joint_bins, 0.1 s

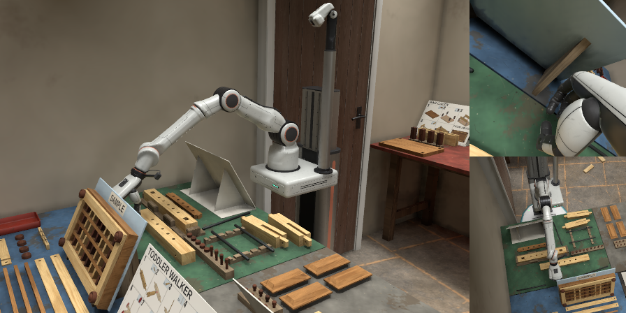R joints 4 53 71 -2 25 -15, 850 -25 828, -5 -2 -100, 100 1 -5, 5, tips 24 47 155, 26 86 157, 9 62 105, -14 57 94, -30 56 85. Torso joints 523. Base. Camera 1351 1583 1595, -52 -81 -29, -84 54 0

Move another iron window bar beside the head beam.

134 133 120 132 131 117 10 128 128 128 128 128 128 128 128 128 128 128 128 128 128 128 128 128 128 128
